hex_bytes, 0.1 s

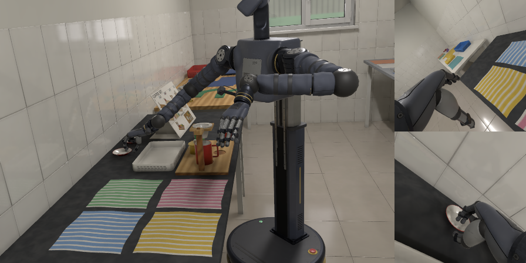R -414 678 1884, -35 94 6, -92 -35 16, 26, tips 15 28 124, 24 68 125, 6 69 124, -10 40 65, -22 39 59. L 68 423 1178, -14 97 -22, 51 26 82, 96, tips 15 12 123, 21 -104 125, 4 -106 126, -13 -106 122, -28 -104 102. Base. Camera 706, -3 31 95, 100 8 0

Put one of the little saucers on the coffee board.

80381280A7C57FB7ECB468007D080D80081880D80081C80C801801811800800800800800800800800800014800800800800800800800800800800800800800800800800800800
